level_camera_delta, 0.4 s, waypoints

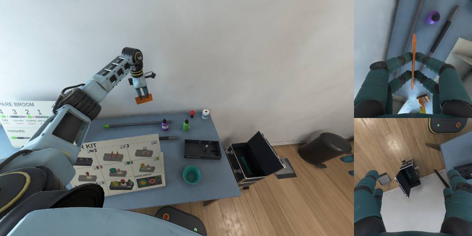R 509 304 89, 0 100 0, -95 0 31, 112, tips 19 -66 131, 19 66 131, -19 66 131, -19 -66 131. L -196 428 550, 1 100 -1, 43 -1 -90, 0, tips 19 8 130, 19 -7 130, -19 -8 130, -19 7 130. Base. Head 18 48. Camera 1499, 0 75 67, 100 0 0

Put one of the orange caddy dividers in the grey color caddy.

R500500500500500500500 L623544424500457500500t500493497i500510495m500512494r500486493 B500500500
